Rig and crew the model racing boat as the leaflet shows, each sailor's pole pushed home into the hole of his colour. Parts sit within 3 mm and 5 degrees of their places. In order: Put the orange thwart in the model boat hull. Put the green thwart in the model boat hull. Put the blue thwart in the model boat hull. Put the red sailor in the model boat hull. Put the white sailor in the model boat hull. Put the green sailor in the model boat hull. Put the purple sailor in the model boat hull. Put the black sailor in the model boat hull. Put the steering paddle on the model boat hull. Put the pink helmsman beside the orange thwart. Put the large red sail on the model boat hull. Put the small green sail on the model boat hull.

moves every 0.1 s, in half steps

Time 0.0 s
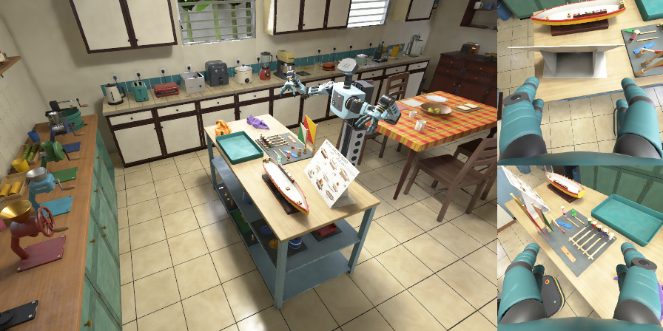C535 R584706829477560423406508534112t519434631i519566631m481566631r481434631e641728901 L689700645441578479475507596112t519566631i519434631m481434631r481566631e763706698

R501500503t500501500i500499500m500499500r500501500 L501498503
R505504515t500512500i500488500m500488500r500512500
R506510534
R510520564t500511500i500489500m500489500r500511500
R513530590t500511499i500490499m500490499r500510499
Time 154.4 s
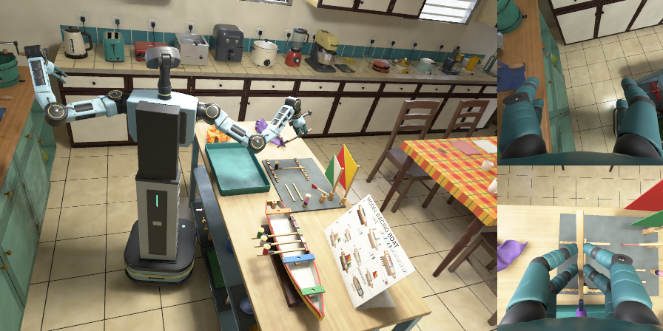C536 R616735664547587512532496405003t518491630i519510631m481510631r481491631e547730612 L272703665488578562599507511112t519566631i519434631m481434631r481566631e314710585

hold
hold
hold
hold
B500500497
B500501488
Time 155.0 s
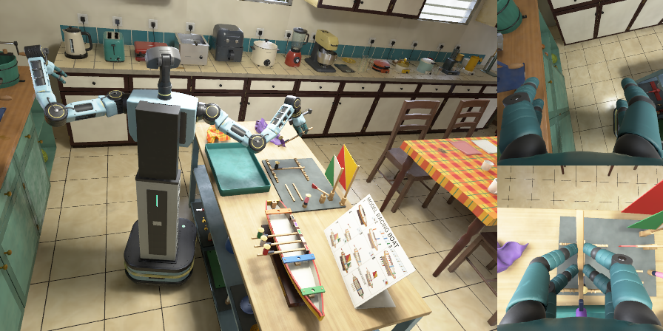C536 R617734663549587512531496405003t518491630i519510631m481510631r481491631e547730611 L272703666488578562599507510112t519566631i519434631m481434631r481566631e314710586

B499502474
B499503461
R498498500 B499503450
B499504441
B498504433
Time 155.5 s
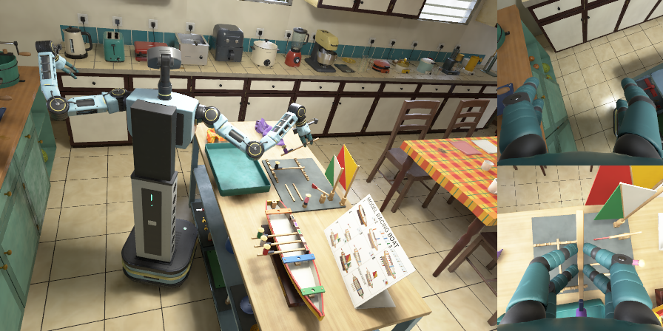C536 R621734632550587504516496401003t518491630i519510631m481510631r481491631e544730592 L281703689498578563600507495112t519566631i519434631m481434631r481566631e309710603

B498505428
B499505426
B499505427
B498505431
B498504437
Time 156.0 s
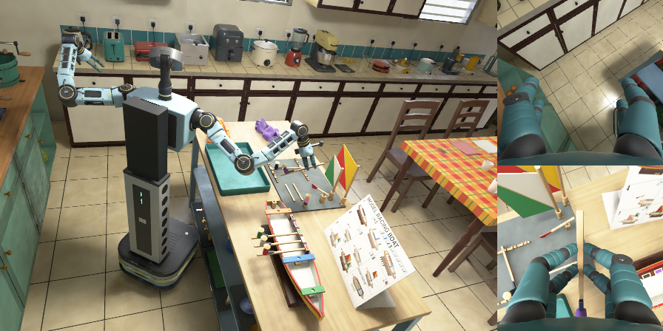C536 R616734578549587491489496401003t518491630i519510631m481510631r481491631e531730560 L305703725515578561594507468112t519566631i519434631m481434631r481566631e308710635

B499503445
B499503455
B499503467
B500501480
hold
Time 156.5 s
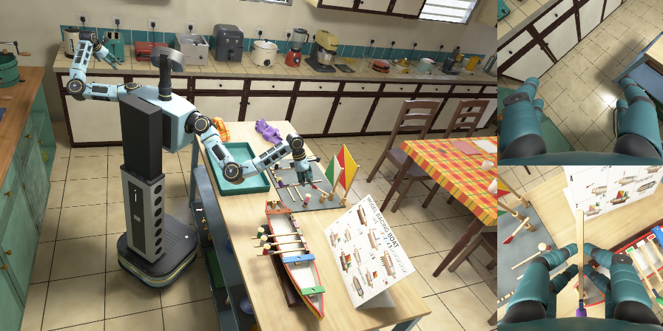C536 R607734549547587483474496404003t518491630i519510631m481510631r481491631e521730544 L322703742524578558588507454112t519566631i519434631m481434631r481566631e312710652

hold
hold
hold
hold
R497512489500494506500
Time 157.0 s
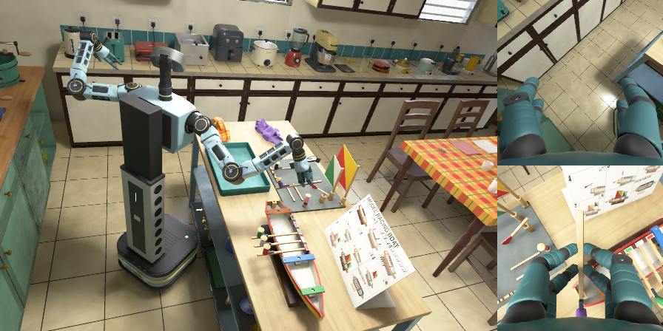C536 R607734549547587483473496404003t518491630i519510631m481510631r481491631e521730544 L322703742524578558588507454112t519566631i519434631m481434631r481566631e312710652

R494526474500488515500
R487544453502480523500
R477556436503474530500
R463564425504470532500
R449568417504468534500
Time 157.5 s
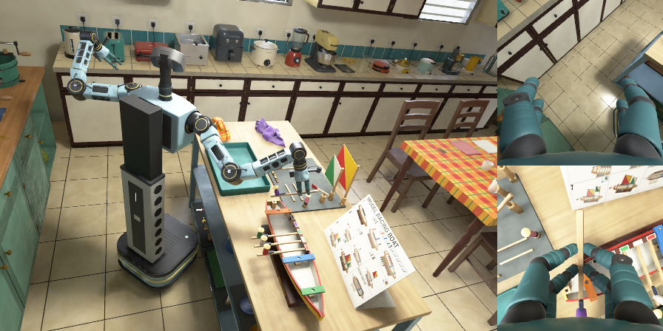C536 R604743540534593491488494401003t518491630i519510631m481510631r481491631e519730543 L322703742524578558588507454112t519566631i519434631m481434631r481566631e312710652

R435570413504468534500
R425570413504468534500
R421568412502468533500
R419568413502470533500
R429564424502472532500
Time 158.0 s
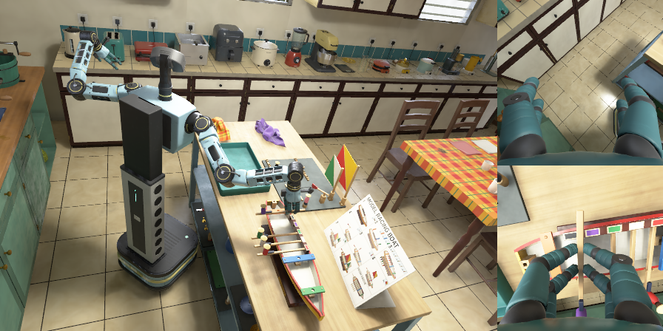C536 R588758521512599499513497401003t518491630i519510631m481510631r481491631e512730539 L322703742524578558588507454112t519566631i519434631m481434631r481566631e312710652

R440560435502478525500
R459550459500486516500t500510496i500480490m500479490e489504495
R477540478499492510500e494508500
R490528491e497510503
R499518498
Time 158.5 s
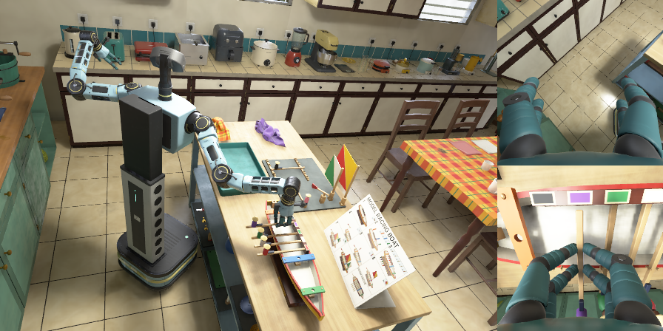C536 R579768512500600501524501403003t518490631i519510631m481510631r481491631e510730537 L322703742524578558588507454112t519566631i519434631m481434631r481566631e312710652

hold
hold
R500500502
hold
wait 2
R501502502
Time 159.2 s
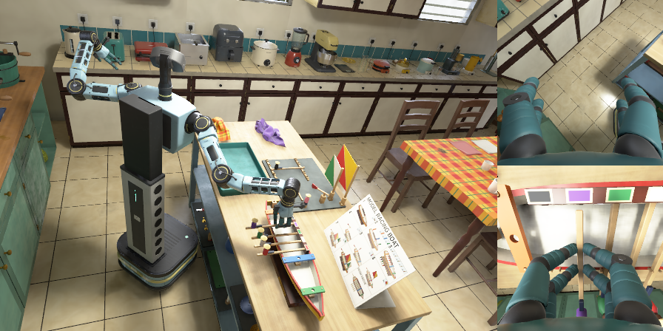C536 R579769512500600500524500403003t518490631i519510631m481510631r481491631e510731538 L322703742524578558588507454112t519566631i519434631m481434631r481566631e312710652

R502506500
R502508500
R502510500498502500500
R500512502
R500512502
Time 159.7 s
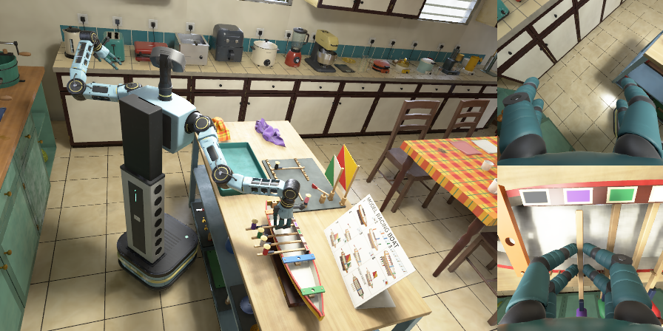C536 R580772512500600500523500403003t518490631i519510631m481510631r481491631e510731538 L322703742524578558588507454112t519566631i519434631m481434631r481566631e312710652

R500512502
R502510500
R506508501
R510504502
R511502505
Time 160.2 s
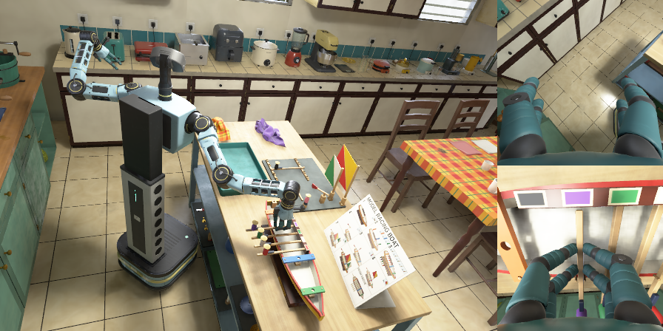C536 R581773512500600500523500403003t518490631i519510631m481510631r481491631e510731538 L322703742524578558588507454112t519566631i519434631m481434631r481566631e312710652

R513500505
R513500505m500479489r500520490
R513500505
R511500505
R511500505
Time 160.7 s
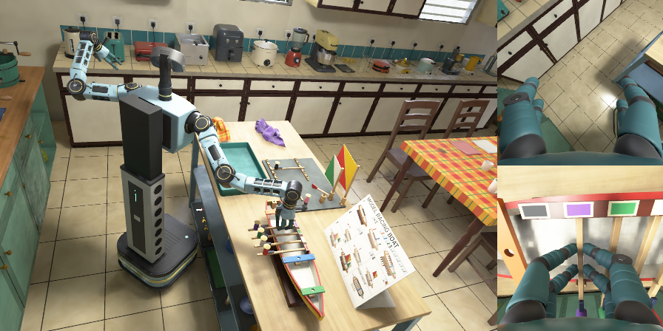C536 R583773513500600500523500403003t518490631i519510631m481510631r481491631e512730539 L322703742524578558588507454112t519566631i519434631m481434631r481566631e312710652

hold
R506500501
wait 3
Rt500508497i500485493m500484492r500515493
Rt500503499i500495498m500494498r500505498
Rt500499500i500501500m500501500r500499500
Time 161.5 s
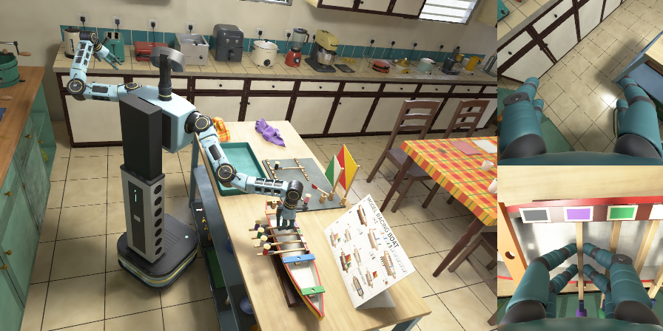C536 R584773513500600500523500403005t518489631i519510631m481511631r481490632e513730539 L322703742524578558588507454112t519566631i519434631m481434631r481566631e312710652

Rt500497500i500503500m500503500r500497500
Rt500495500i500505500m500505500r500495500
Rt500492499i500508499m500507499r500492499
Rt500495500i500506500m500505500
Ri500503500r500496500
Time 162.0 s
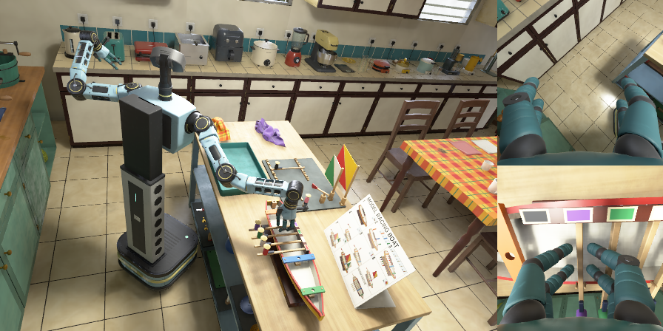C536 R584774513500600500523500403020t518482631i519518631m481518631r481482631e513730539 L322703742524578558588507454112t519566631i519434631m481434631r481566631e312710652

Rm500501500r500499500
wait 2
R500476502
R501454502500500498500
R508442510497504489500
R516446517493508478500
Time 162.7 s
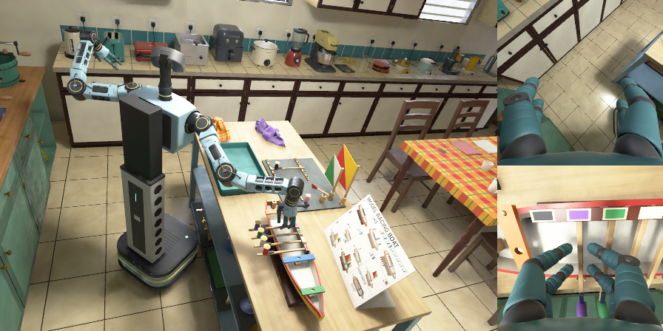C536 R585768514502600499523499403020t518482631i519518631m481518631r481482631e513729539 L322703742524578558588508454112t519566631i519434631m481434631r481566631e312710652

R525458525490512466500
R530470528490514460500e465542499
R533476531488516458500
R535480534489516456500
R535480534487516455500
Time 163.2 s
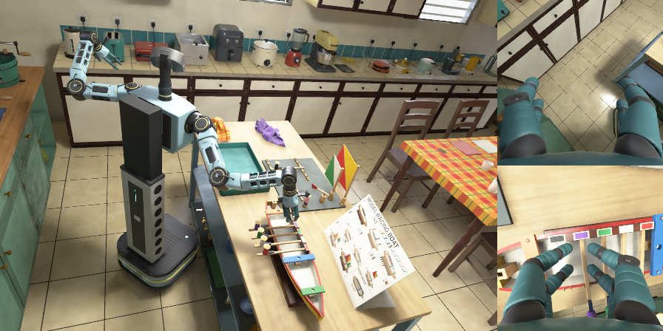C536 R591761519528595489511486402020t518482631i519518631m481518631r481482631e506736538 L322703742524578558588508454112t519566631i519434631m481434631r481566631e312710652

R535482534487516455500
R533482533489516456500
R531484531490514458500
R528486526490512465500
R522490520492508473500
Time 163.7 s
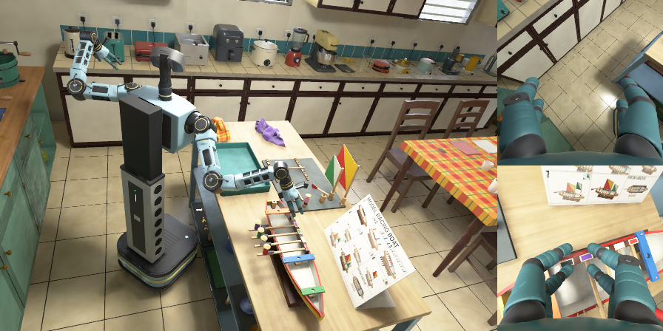C536 R598757525553582477494476403020t518482631i519518631m481518631r481482631e500743540 L322703742524578558588507454112t519566631i519434631m481434631r481566631e312710652

R513492514496504483500
R506496508498502491500
hold
hold
hold
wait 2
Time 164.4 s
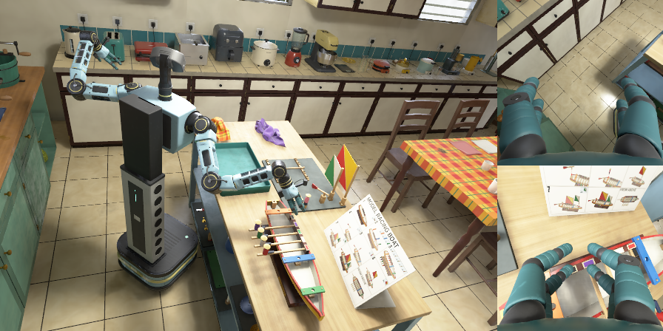C536 R600756526558577474490475404020t518482631i519518631m481518631r481482631e499745541 L322703742524578558588507454112t519566631i519434631m481434631r481566631e312710652

B500500503
B500499512
B501498525
B502498539
B502498551
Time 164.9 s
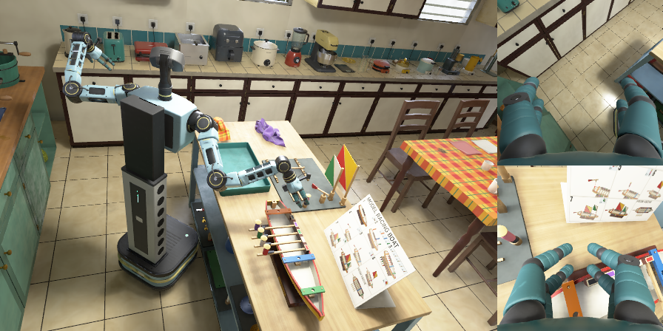C536 R608756543561577479499475403020t518482631i519518631m481518631r481482631e504745546 L311703732519578560592507462112t519566631i519434631m481434631r481566631e310710644

B502497560
B502496567
B502496571
B502496574
B503496573
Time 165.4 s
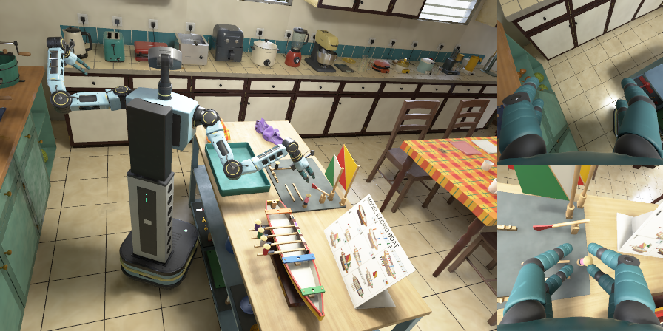C536 R622756595564577496524475406020t518482631i519518631m481518631r481482631e520745570 L286703699502578563599507487112t519566631i519434631m481434631r481566631e308710615

B503496570
B502496564
B502497557
B502498546
B501498534
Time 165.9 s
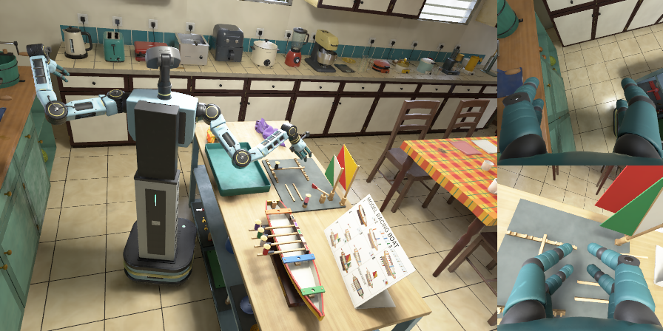C536 R623756638563577509543475414020t518482631i519518631m481518631r481482631e530745594 L272703669489578562599507509112t519566631i519434631m481434631r481566631e312710589

B500498521
hold
hold
hold
hold
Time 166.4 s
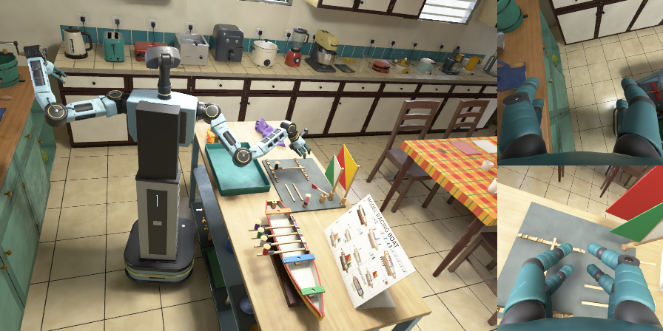C536 R623756643563577511546475415020t518482631i519518631m481518631r481482631e531745598 L271703665487578562599507511112t519566631i519434631m481434631r481566631e314710585

R497518514503506505500
R495540530507512512500
R492568548512520519500
R489584559514526524500
R489586561514528526500
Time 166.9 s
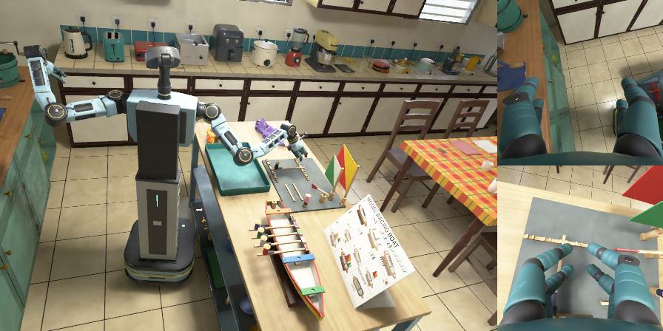C536 R621767650555583509537485408020t518482631i519518631m481518631r481482631e532747602 L272703665487578562599507511112t519566631i519434631m481434631r481566631e314710585

R488578555514526524500
R492558541512520519500
R495542528509512513500
R496524517504506507500e509494506
R498514510503504505500e507490498
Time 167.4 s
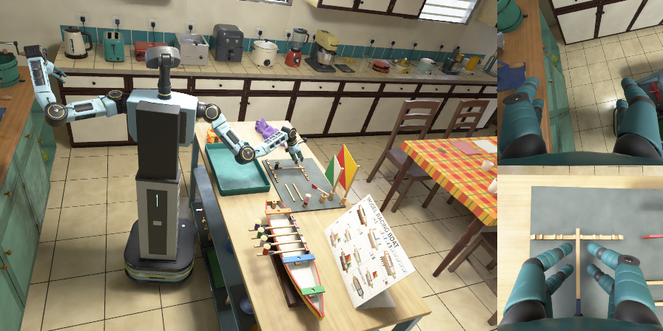C536 R620778658547588509527495404020t518482631i519518631m481518631r481482631e535748608 L272703665487578562599507511112t519566631i519434631m481434631r481566631e314710585

Re505490495
hold
R500500502
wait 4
R500500502
hold
hold
R501504502499500506500
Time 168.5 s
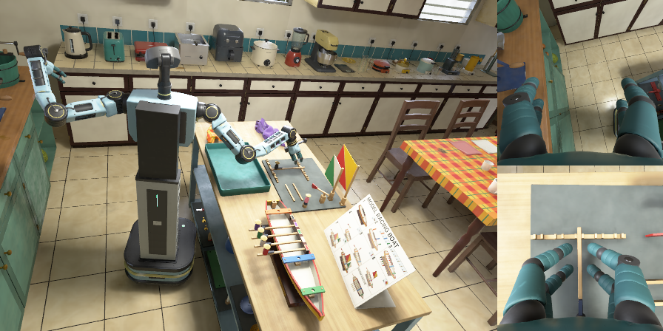C536 R620779658546588509526496404020t518482631i519518631m481518631r481482631e535747608 L272703665487578562599507511112t519566631i519434631m481434631r481566631e314710585

R502508500497500514500
R502512500497500522500
R502514500496500526500
R502516500496500526500
R502516500493500527500
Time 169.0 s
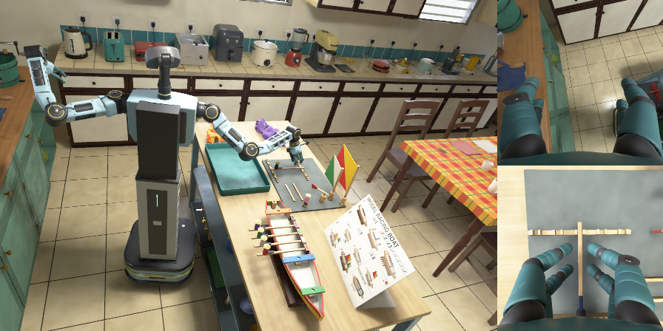C536 R620782658533594507527498404020t518482631i519518631m481518631r481482631e540743612 L272703665487578562599507511112t519566631i519434631m481434631r481566631e314710585

R502516500493500527500
R502516500493500527500
R502516500496500526500
R502516500496500526500
R502516500496500526500
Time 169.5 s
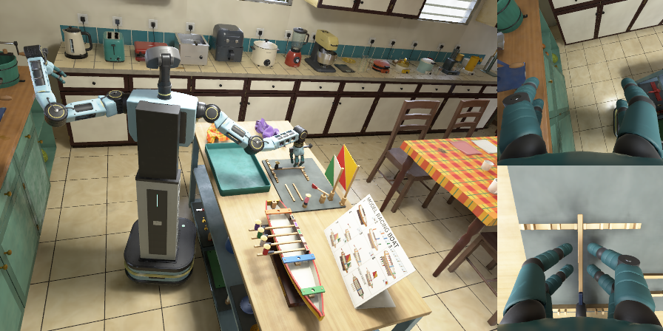C536 R620786658514599503527499404020t518482631i519518631m481518631r481482631e546737620 L272703665487578562599507511112t519566631i519434631m481434631r481566631e314710585

R502516500494500525500
R502522500495500519500
R500528498497500514500
R500530498
R500526498
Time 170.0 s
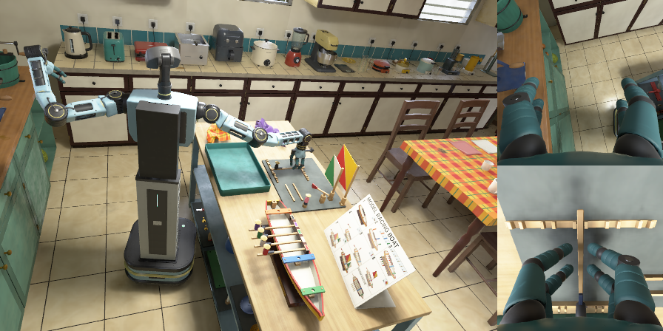C536 R620791658500600500528500404020t518482631i519518631m481518631r481482631e549731629 L272703665487578562599507511112t519566631i519434631m481434631r481566631e314710585

R500520500
R500514500
hold
hold
hold
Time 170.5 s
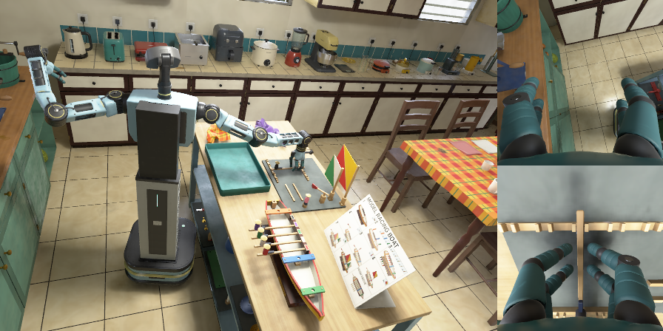C536 R620794658500600500528500404020t518482631i519518631m481518631r481482631e549731630 L272703665487578562599507511112t519566631i519434631m481434631r481566631e314710585

hold
Rt500505500i500495500m500495500r500505500
hold
Rt500505500i500495500m500495500r500505500
Rt500505500i500495500m500495500r500505500
Rt500505500i500495500m500495500r500505500
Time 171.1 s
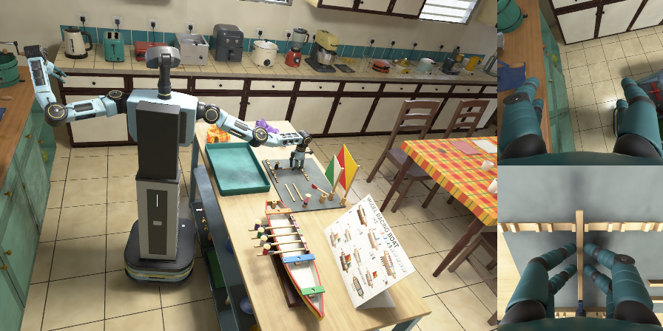C536 R620794658500600500528500404007t518488631i519512631m481512631r481488631e549731630 L272703665487578562599507511112t519566631i519434631m481434631r481566631e314710585

Rt500505500i500495500m500495500r500505500
Rt500501500i500499500m500499500r500501500
Rt500506497i500492496m500492496r500508496
Rt500510495i500485493m500485493r500515493
Rt500513493i500480489m500480489r500519490
Rm500481490
Ri500481490
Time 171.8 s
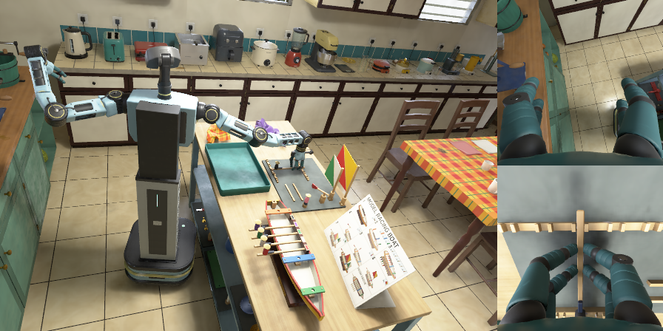C536 R620794658500600500528500404003t518491630i519510631m481510631r481490631e549731630 L272703665487578562599507511112t519566631i519434631m481434631r481566631e314710585

hold
hold
R498480500
R498458500
R491432496501500494500
R483414487502500486500e483524436
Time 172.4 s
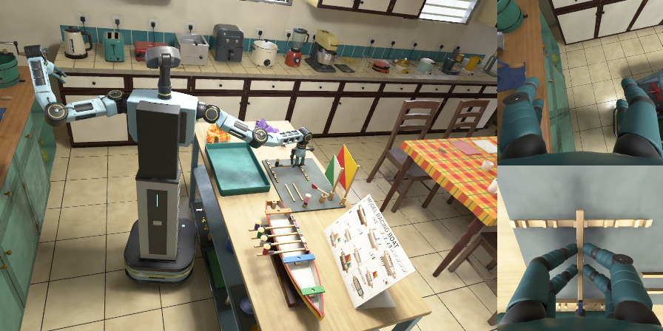C536 R620787658502600501528500404003t518491630i519510631m481510631r481490631e549731627 L272703665487578562599508511112t519566631i519434631m481434631r481566631e314710585

R470398474502498476500e468540414
R461386459503498466500e458544405
R457382452504498462500e456526398
R454386453503498464500e457514409
R460404461502498469500
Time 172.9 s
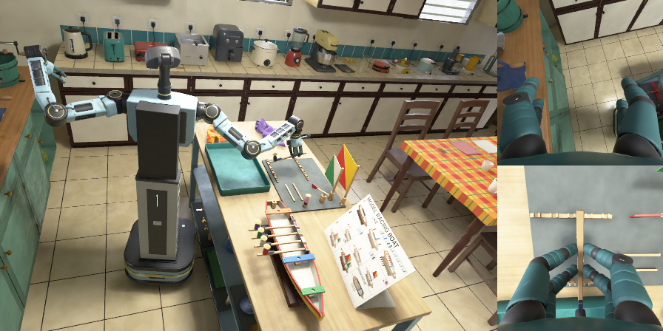C536 R612764650526596504529496404003t518491630i519510631m481510631r481490631e541738608 L272703665487578562599508511112t519566631i519434631m481434631r481566631e314710585

R470428472502498478500
R483458485502498486500
R493480494
hold
hold
hold
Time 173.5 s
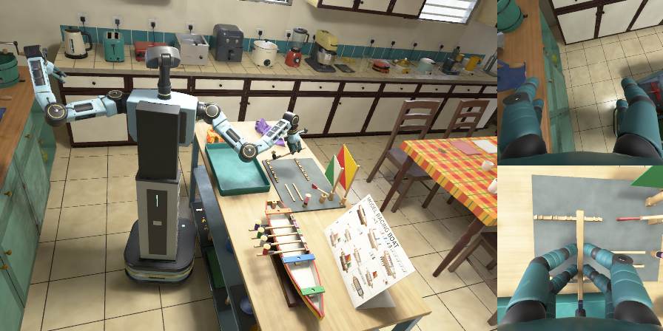C536 R609756647534594505529494405003t518491630i519510631m481510631r481490631e538739602 L272703665487578562599507511112t519566631i519434631m481434631r481566631e314710585

hold
B494504494
B484511484
B473519473
B464525463
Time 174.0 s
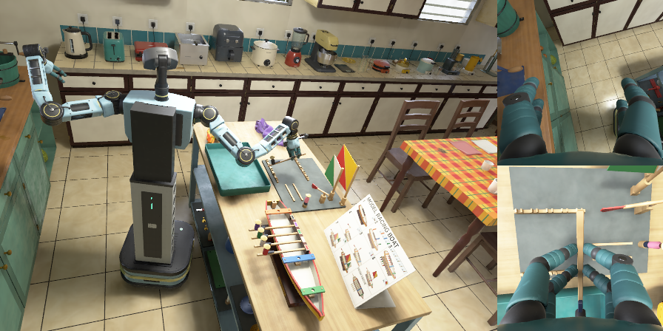C536 R606757629534594502524493403003t518491630i519510631m481510631r481490631e533739590 L270703667491578562600508505112t519566631i519434631m481434631r481566631e308710584

B457531455
R497496497500500500500 B453534450
B451536448
B452536449
B455533453
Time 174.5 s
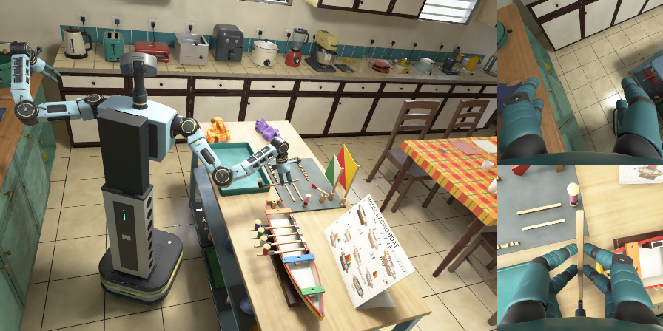C536 R586756568534594496505494400003t518491630i519510631m481510631r481490631e508739546 L263703668503578563599507486112t519566631i519434631m481434631r481566631e286710581

B461528459
Rt500511496 B469522467
B478515477
B489507489
hold
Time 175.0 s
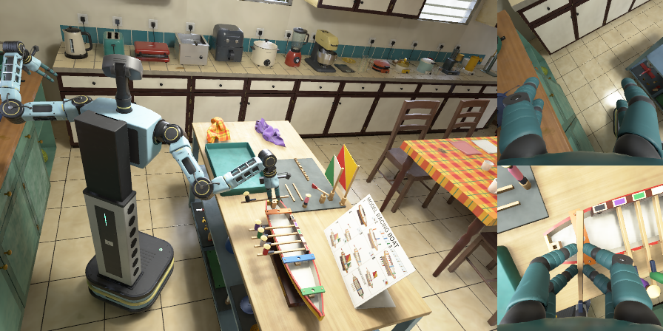C536 R572756541534594493496494400003t518490631i519510631m481510631r481490631e490739523 L259704670509578562597507477112t519566631i519434631m481434631r481566631e273710582

hold
hold
hold
hold
hold
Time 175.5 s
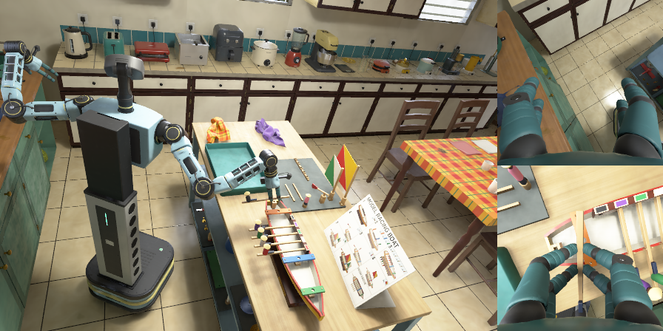C536 R573756541534594493496494400003t518490631i519510631m481510631r481490631e491739523 L260703671508578562597507478112t519566631i519434631m481434631r481566631e273710581

R500500502
hold
hold
hold
R519486490500494508500
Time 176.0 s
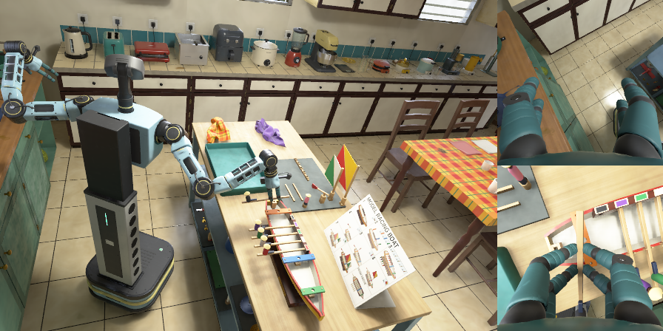C536 R573756541533594493496494400003t518490631i519510631m481510631r481490631e490739523 L260703671508578562597507478112t519566631i519434631m481434631r481566631e273710581

R538474481500488515500
R554470466500480525500
R555478456500474531500
R533510442499472535500
R504544435501472535500
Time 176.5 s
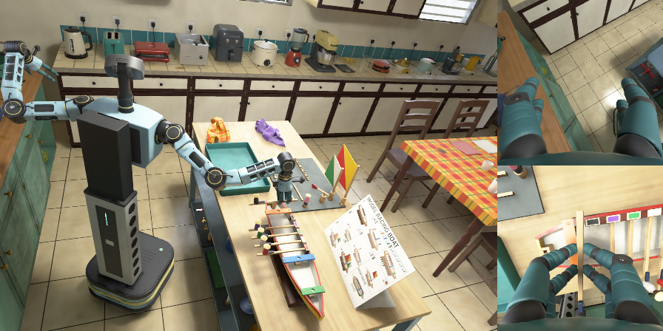C536 R582754533514599497513495401003t518490631i519510631m481510631r481490631e502727527 L260703671508578562597507478112t519566631i519434631m481434631r481566631e273710581

R482570433501474529500
R472578441500478523500
R477566459498486514500
R485550478498492508500
R492532490499498504500
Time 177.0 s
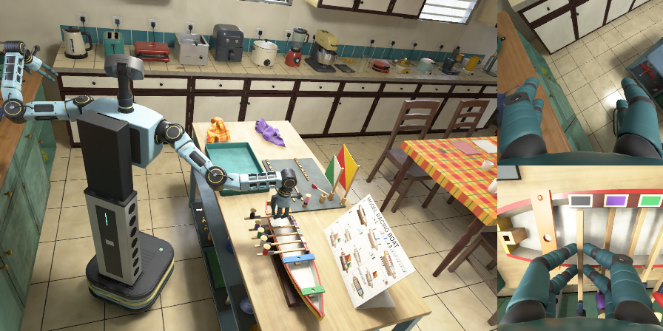C536 R577768523501600499526498403003t518490631i519510631m481510631r481490631e502726527 L260703671508578562597507478112t519566631i519434631m481434631r481566631e273710581

R497520497
R500510500
hold
hold
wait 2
R500502502
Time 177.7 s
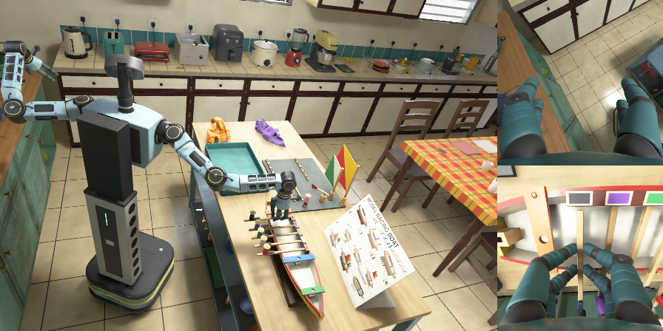C536 R577770523501600499525499403003t518490631i519510631m481510631r481490631e502727527 L260703671508578562597507478112t519566631i519434631m481434631r481566631e273710581

R500508500
R500510500
R502512500
R501512502
R500512502
